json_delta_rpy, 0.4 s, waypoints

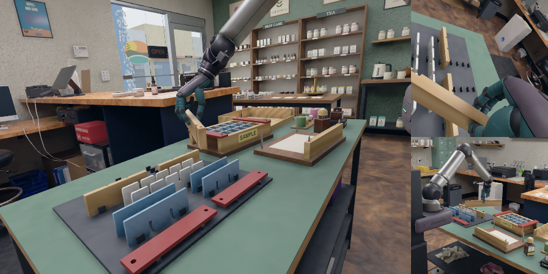R 653 114 166, 0 0 -100, 64 76 0, 13, tips 15 32 124, 24 60 126, 6 61 125, -9 40 58, -20 38 56. Base. Camera 178 621 291, 62 -74 -26, -78 -63 -8

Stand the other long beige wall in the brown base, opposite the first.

{"arm": {"position": {"x": -33.5, "y": -90.5, "z": -0.1}, "rotation": {"roll": 0.1, "pitch": 0.2, "yaw": 30.3}, "grip": 0.00, "thumb": {"thumb_x": 1.1, "thumb_y": 12.6, "thumb_z": -4.2}, "index": {"index_x": -1.2, "index_y": -7.3, "index_z": -2.3}, "middle": {"middle_x": -0.3, "middle_y": -6.5, "middle_z": -2.8}, "ring": {"ring_x": -0.2, "ring_y": 0.1, "ring_z": -0.5}, "little": {"little_x": 0.7, "little_y": 0.0, "little_z": 0.4}}, "base": {"forward": 0.1, "left": 0.0, "turn_left": 0.0}}
